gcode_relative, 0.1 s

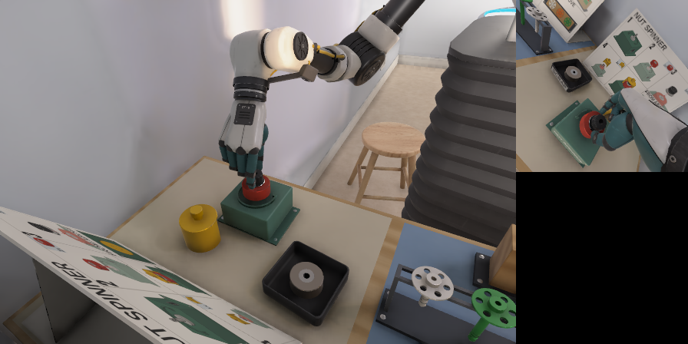R 527 -341 116, 0 -1 -100, 90 44 -1, 23, tips 15 20 124, 15 74 125, 6 44 74, -10 40 66, -21 39 59. Base. Camera 861 -9 486, -57 -55 -61, -65 76 -8

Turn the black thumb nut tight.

G91 G1 X-0.3 Y0.4 Z-0.3 A-0.1 B0.0 C11.0 S23.1
